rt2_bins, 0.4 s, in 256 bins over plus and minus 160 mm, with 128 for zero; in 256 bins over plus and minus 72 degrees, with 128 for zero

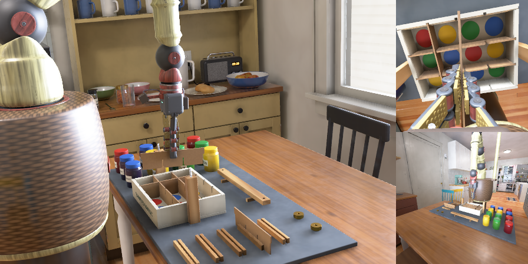R 388 121 179, -6 -1 -100, 7 -100 0, 2. Camera 224 -1235 608, 17 95 -26, 98 -20 -7

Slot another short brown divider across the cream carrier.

0 128 128 96 128 128 138 255
